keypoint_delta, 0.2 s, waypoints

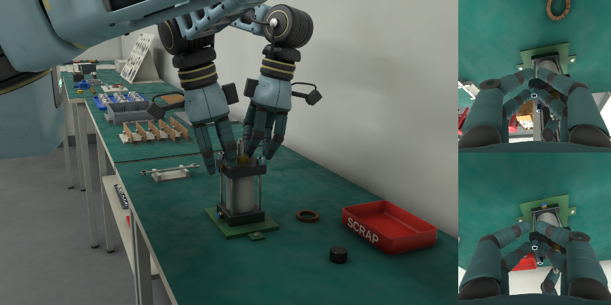R -16 232 707, 22 97 4, -17 0 99, 3, tips 18 -12 129, 19 8 128, -19 12 130, -19 -12 130. L 52 233 781, -22 98 -3, 17 0 -99, 2, tips 19 11 129, 19 -8 128, -19 -12 131, -19 11 130. Base. Camera 359, 0 29 96, 100 1 0

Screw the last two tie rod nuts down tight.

R512500477511501518464501535t500493502i500512503m500506501r500494501 L490500524535499464488499480t500507502i500490503m500494501r500507501 B500500500
